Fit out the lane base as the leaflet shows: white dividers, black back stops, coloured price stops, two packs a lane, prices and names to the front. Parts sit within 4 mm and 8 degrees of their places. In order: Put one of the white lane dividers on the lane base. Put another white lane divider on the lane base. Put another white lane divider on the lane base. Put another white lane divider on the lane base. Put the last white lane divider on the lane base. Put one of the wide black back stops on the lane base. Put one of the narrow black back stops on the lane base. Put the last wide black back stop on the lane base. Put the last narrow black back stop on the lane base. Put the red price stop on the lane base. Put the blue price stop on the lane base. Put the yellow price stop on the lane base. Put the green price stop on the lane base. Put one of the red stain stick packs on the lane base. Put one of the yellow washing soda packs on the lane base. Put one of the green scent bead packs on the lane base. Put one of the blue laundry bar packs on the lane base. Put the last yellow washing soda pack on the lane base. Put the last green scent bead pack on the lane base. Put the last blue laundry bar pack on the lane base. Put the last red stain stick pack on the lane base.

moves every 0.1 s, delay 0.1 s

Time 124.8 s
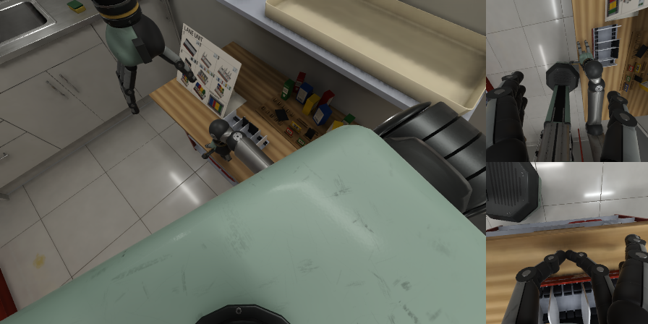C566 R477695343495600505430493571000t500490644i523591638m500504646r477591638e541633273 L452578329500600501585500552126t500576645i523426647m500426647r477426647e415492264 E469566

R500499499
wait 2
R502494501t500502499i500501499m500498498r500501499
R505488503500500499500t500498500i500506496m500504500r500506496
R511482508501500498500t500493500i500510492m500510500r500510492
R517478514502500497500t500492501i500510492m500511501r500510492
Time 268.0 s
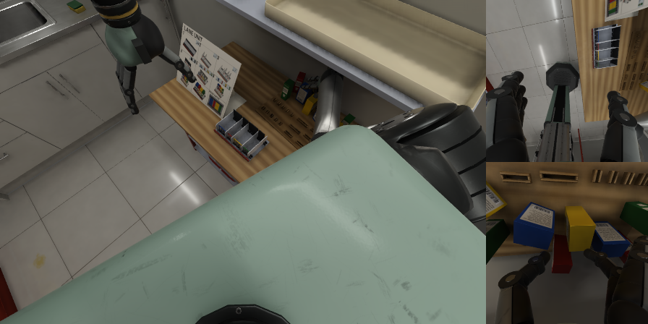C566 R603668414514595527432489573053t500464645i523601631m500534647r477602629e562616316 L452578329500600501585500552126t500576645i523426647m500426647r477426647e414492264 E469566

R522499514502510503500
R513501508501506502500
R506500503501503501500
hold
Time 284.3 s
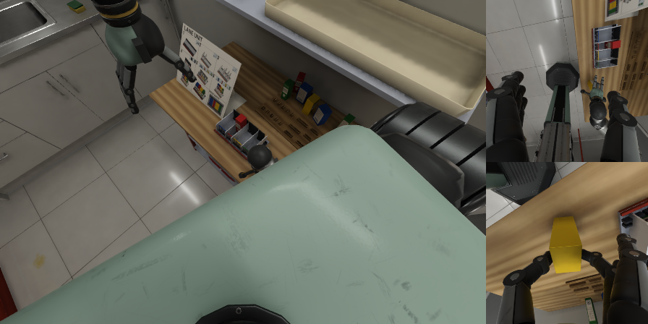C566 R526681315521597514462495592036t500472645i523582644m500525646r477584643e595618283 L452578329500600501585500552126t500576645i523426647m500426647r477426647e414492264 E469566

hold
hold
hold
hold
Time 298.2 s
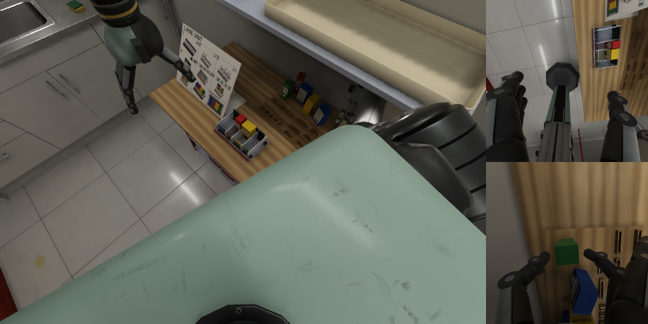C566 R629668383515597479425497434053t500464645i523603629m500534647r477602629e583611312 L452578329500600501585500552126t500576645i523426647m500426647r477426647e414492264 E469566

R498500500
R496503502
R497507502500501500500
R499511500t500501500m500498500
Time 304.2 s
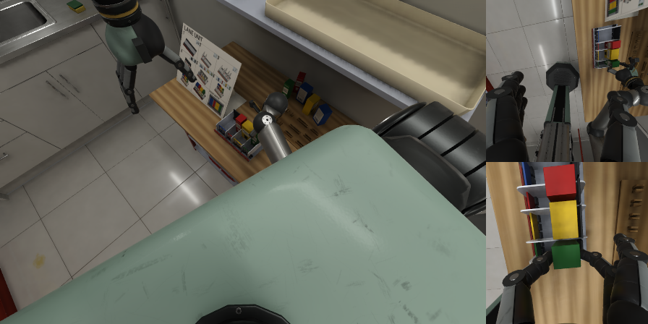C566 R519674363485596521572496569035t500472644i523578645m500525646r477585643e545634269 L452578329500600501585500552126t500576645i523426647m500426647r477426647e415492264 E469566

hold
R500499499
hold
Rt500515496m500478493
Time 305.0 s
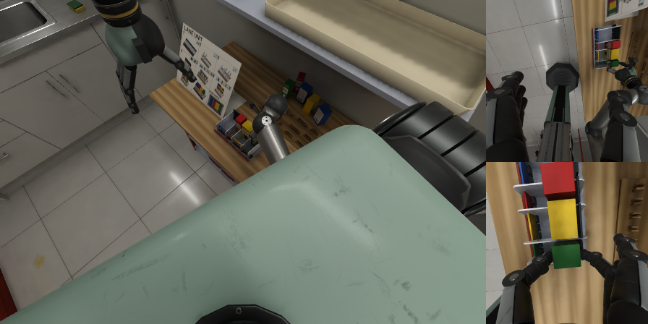C566 R519674363485596522572496569040t500470645i523578645m500527647r477585643e544634269 L452578329500600501585500552126t500576645i523426647m500426647r477426647e414492264 E469566

Rm500500499
Rt500497500m500502499
R500498499t500496499m500503499
R500496499
R500491499t500498500
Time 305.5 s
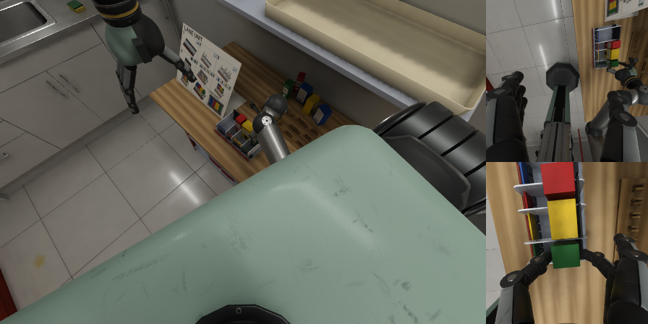C566 R519674363485596522572496569046t500467644i523578645m500530646r477585643e545634269 L452578329500600501585500552126t500576645i523426647m500426647r477426647e414492264 E469566

R501486499t500499500i500503499m500502500r500502499
R504484500499500500500t500497501i500513493m500504501r500509494
R511485502497501500500i500517490m500504501
R524489508495503500500i500516489r500513490
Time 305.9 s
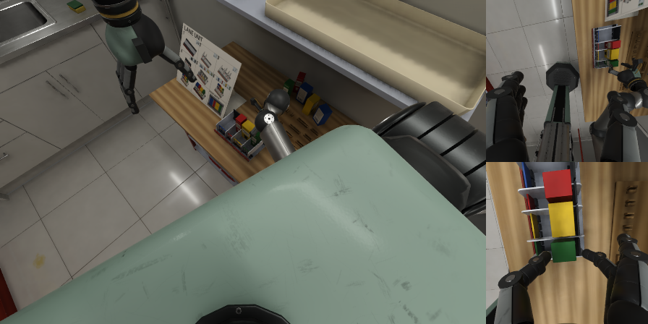C566 R521668364485597520573497569051t500464645i523589640m500533647r477591639e552633274 L452578329500600501585500552126t500576645i523426647m500426647r477426647e414492264 E469566

R538495513493505499500t500499500i500510492r500510492
R547501515494506496500i500508493m500501500r500508493e519495524
R550504515496507492500i500506495e524493521
R551506516498508489500r500503498e526492517
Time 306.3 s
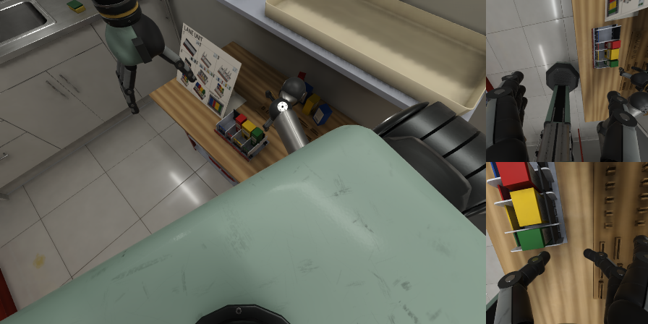C566 R540668370492599513579498562053t500464645i523600631m500534647r477601631e560631282 L452578329500600501585500552126t500576645i523426647m500426647r477426647e414492264 E469566

R550507516500509486500e526491516
R550506517500509485500e528489519
R550504518499509484500e526487522
R551502521499509485500e521486525
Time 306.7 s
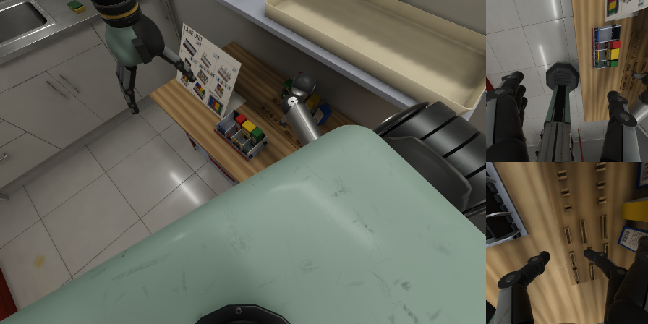C566 R563670378515598511584481551053t500464645i523602629m500535647r477603629e572627290 L452578329500600501585500552126t500576645i523426647m500426647r477426647e414492264 E469566

R550501523498509487500
R549499524498508491500
R549498525498508496500
R547497525498507503500
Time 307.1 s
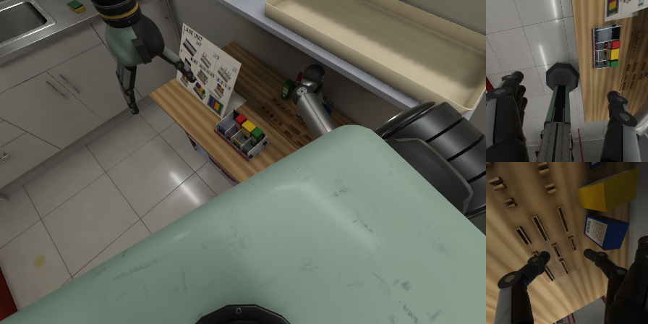C566 R585671389529596505587472541053t500464645i523602629m500535647r477603629e574622301 L452578329500600501585500552126t500576645i523426647m500426647r477426647e414492264 E469566

R544497524499506510500
R537498521499504514500
R529499517500503515500
R519499511501501512500
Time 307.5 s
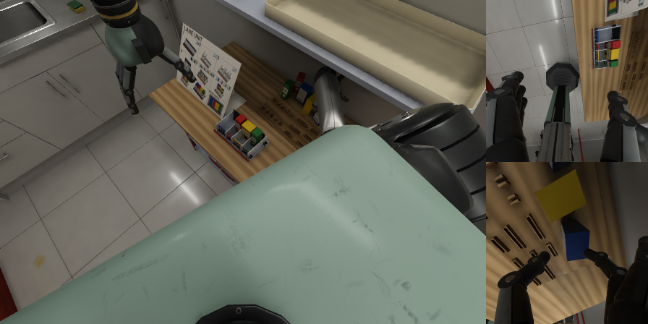C566 R601671398511599501593490534053t500464645i523602629m500535647r477603629e567616315 L452578329500600501585500552126t500576645i523426647m500426647r477426647e414492264 E469566

R510500506501500508500
hold
hold
R499498498
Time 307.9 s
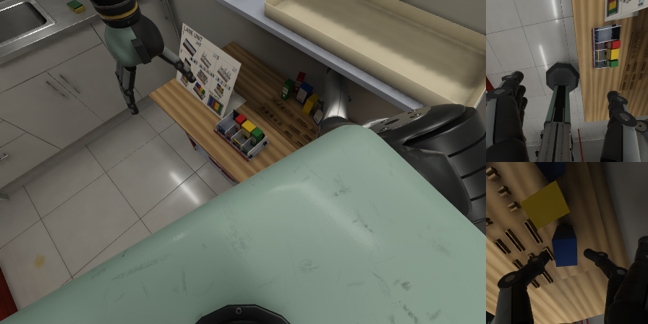C566 R604671400503600501594497534053t500464645i523602629m500535647r477603629e566613319 L452578329500600501585500552126t500576645i523426647m500426647r477426647e414492263 E469566

hold
R500499498
R500500496
R500502493
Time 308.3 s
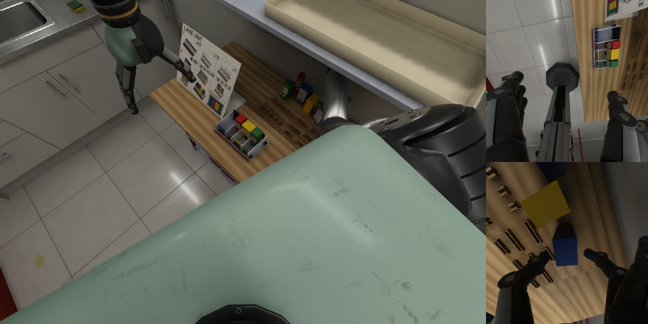C566 R604671399504600501594496534053t500464645i523602629m500535647r477603629e567613318 L452578329500600501585500552126t500576645i523426647m500426647r477426647e414492263 E469566

R500507493
R499511496t500502500m500498500
R499511498t500505500m500495500
R500508499m500495500
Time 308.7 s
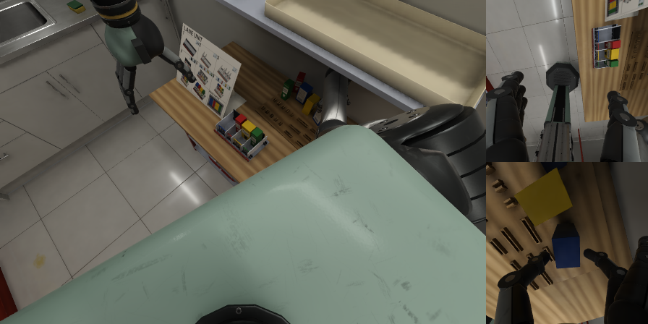C566 R604676398503600501594496534051t500465645i523602629m500533647r477603629e565614318 L452578329500600501585500552126t500576645i523426647m500426647r477426647e414492264 E469566

R500504498t500505500m500495500
Rt500505500m500495500
Rt500505500m500494500
Rt500505500m500494500
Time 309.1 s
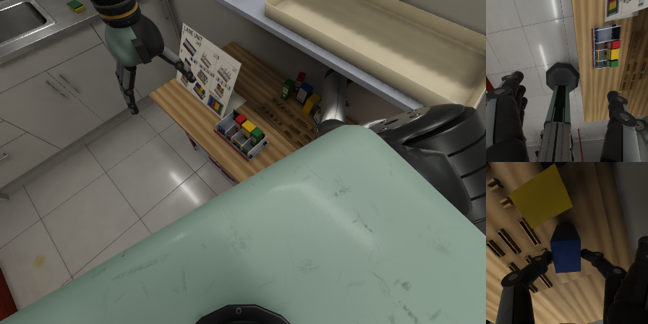C566 R604677398504600501594496534040t500470645i523602629m500527647r477603629e565614317 L452578329500600501585500552126t500576645i523426647m500426647r477426647e414492264 E469566

Rt500503499m500495498
Rt500510497i500496503m500484495r500496503
Rt500517495i500494505m500474490r500494505
R499497499t500519494i500494505m500471489r500494505
R499493498t500520494i500494505m500471489r500494505
R497488497501498499500i500494505r500494505
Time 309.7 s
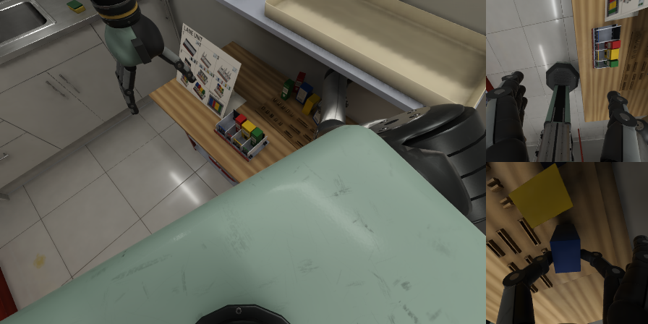C566 R604677398503600501594496534036t500472645i523597634m500525646r477597634e565615317 L452578329500600501585500552126t500576645i523426647m500426647r477426647e414492263 E469566

R490487493503492496500i500493505r500493505
R481488489505485494500i500493504r500493504
R472490484506477491500i500493504r500495503
R464491481506472488500i500493504r500494504
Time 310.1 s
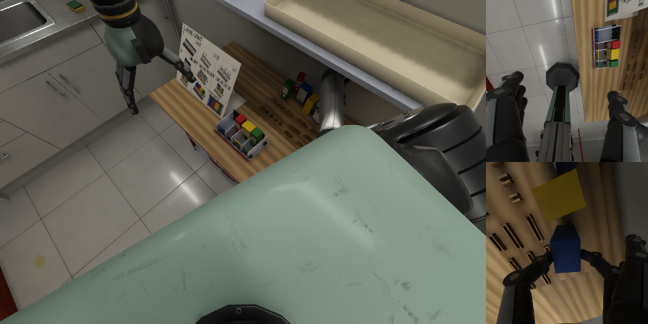C566 R598672395510599508586487549036t500472645i523588640m500525646r477588640e564622305 L452578329500600501585500552126t500576645i523426647m500426647r477426647e413492263 E469566

R460493481505469488500i500493504r500493504
R458494483503467489500i500493504r500495503
R457495485501466490500
R457495487499466491500i500497501r500498501
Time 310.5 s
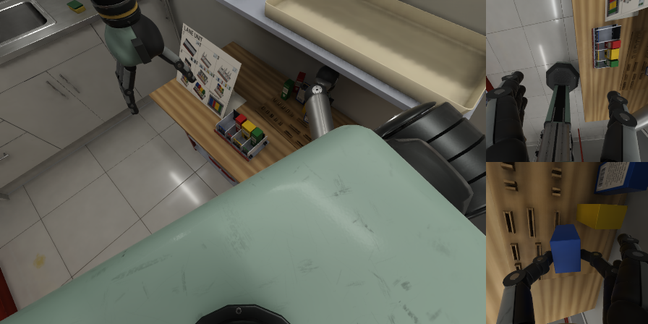C566 R581670389521595521550471581036t500472645i523581644m500525646r477583643e567629288 L452578329500600501585500552126t500576645i523426647m500426647r477426647e414492264 E469566

R457494491498466493500
R456493493497466495500
R455493496496466496500
R455492498495466497500
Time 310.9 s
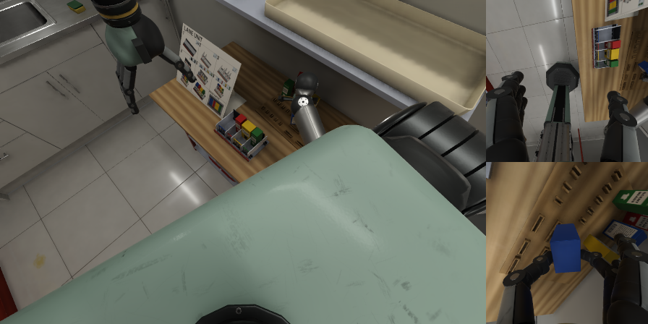C566 R562668386519594528500472596036t500472645i523578645m500525646r477581644e566630283 L452578329500600501585500552126t500576645i523426647m500426647r477426647e414492264 E469566

R455490501495465499500
R455489504495465500500
R456488505496465500500
R457487506498465500500
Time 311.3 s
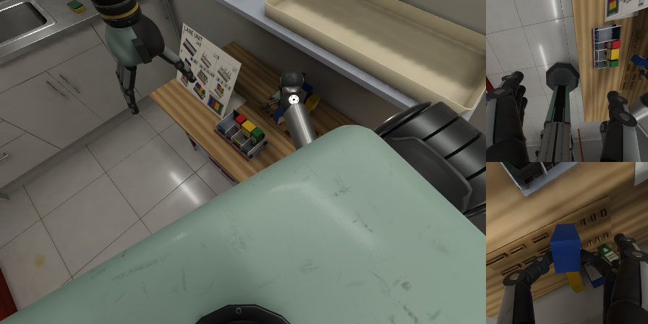C566 R542665387507596527451480585036t500472645i523579645m500525646r477581644e554631286 L452578329500600501585500552126t500576645i523426647m500426647r477426647e414492264 E469566

R457485508499465500500
R458484509499465499500
R459484509500465498500
R460484508501465497500
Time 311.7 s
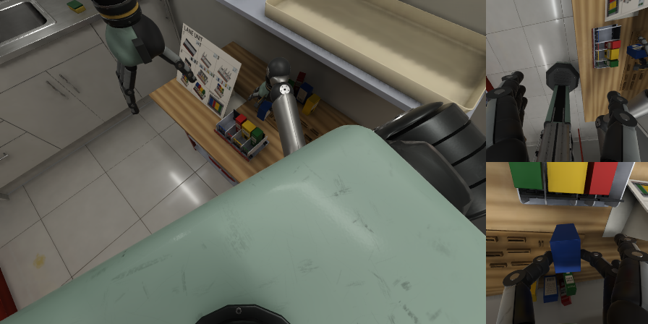C566 R523659391495597524414483549036t500472645i523579645m500525646r477581644e540629292 L452578329500600501585500552126t500576645i523426647m500426647r477426647e414492264 E469566

R461485508501465497500
R463486507500465496500
R465488504499465495500
R466490501498465494500
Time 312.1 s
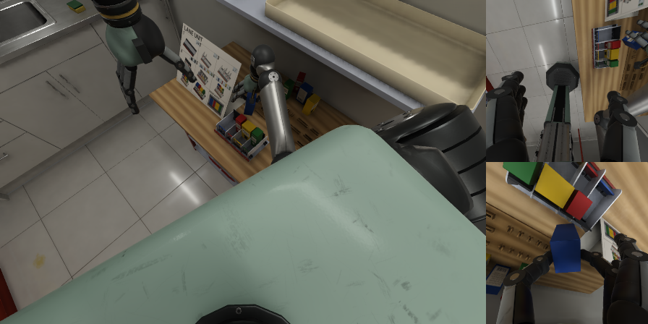C566 R507654395489597520401489498036t500472645i523579645m500525646r477581644e530625300 L452578329500600501585500552126t500576645i523426647m500426647r477426647e414492264 E469566

R469495498496466493500
R473499495495467493500
R478502492494470493500
R482504491493473494500
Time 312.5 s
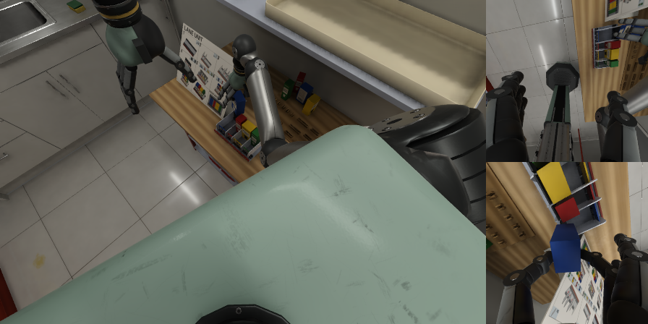C566 R494653394492599508413497450036t500472645i523579645m500525646r477581644e523619307 L452578329500600501585500552126t500576645i523426647m500426647r477426647e415492264 E469566

R487506492494481495500
R492505494496489497500
R497503496498495499500
hold
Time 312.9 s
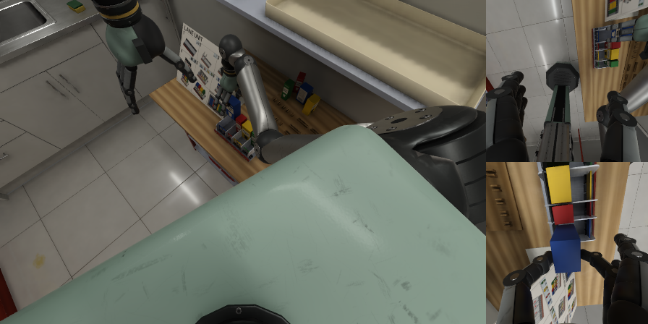C566 R489656391498600498429497430036t500472645i523579645m500525646r477581644e521616310 L452578329500600501585500552126t500576645i523426647m500426647r477426647e415492264 E469566

hold
hold
R500504499
R499510500
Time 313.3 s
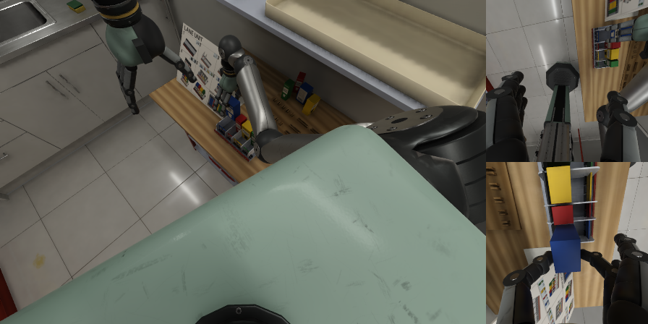C566 R489657391498600498429497430036t500472645i523579645m500525646r477581644e521617310 L452578329500600501585500552126t500576645i523426647m500426647r477426647e414492264 E469566

R499513500
R499512499
R500512498
R500513498
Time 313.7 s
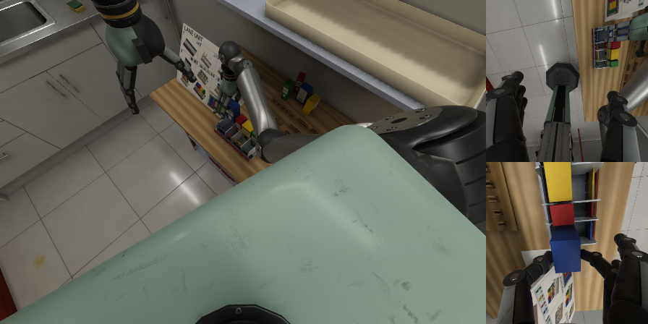C566 R489663391498600498429497430036t500472645i523579645m500525646r477581644e523617310 L452578329500600501585500552126t500576645i523426647m500426647r477426647e415492264 E469566

R501518498
R501521499
R500520499
R500517500
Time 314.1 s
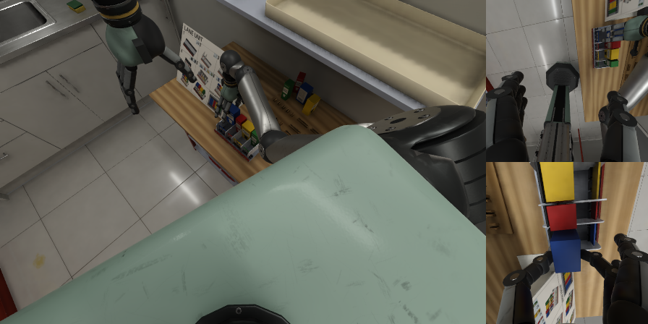C566 R489671391498600498429497430036t500472645i523579645m500525646r477581644e525618310 L452578329500600501585500552126t500576645i523426647m500426647r477426647e414492264 E469566

R501514499
R501511499
R500505499
R500500499
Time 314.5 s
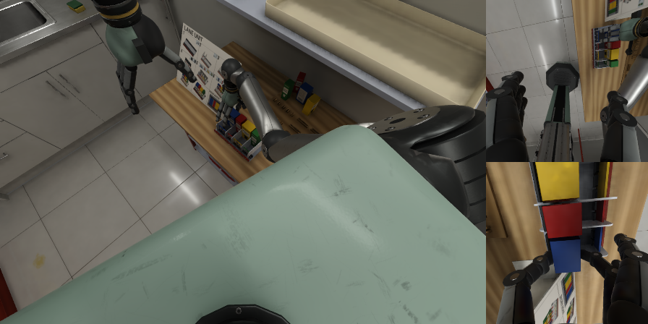C566 R489677392498600498429497430036t500472645i523579645m500525646r477581644e527618311 L452578329500600501585500552126t500576645i523426647m500426647r477426647e414492264 E469566

hold
hold
Rt500515496i500499500m500478493
Rt500505499m500492498
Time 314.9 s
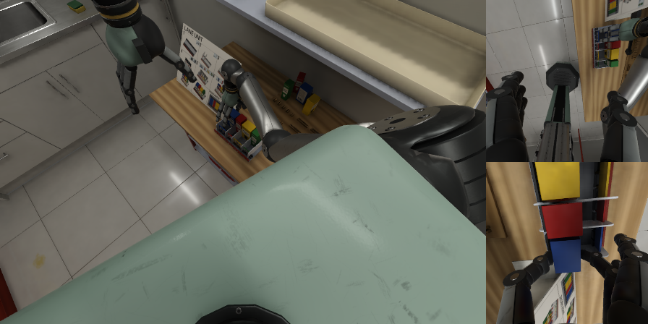C566 R489677392498600498429497430036t500472645i523578645m500526646r477581644e527618311 L452578329500600501585500552126t500576645i523426647m500426647r477426647e415492264 E469566

Rt500499500i500501500m500500501
Ri500501500m500500499
R500499499t500499500m500499500
Rt500499500m500500499
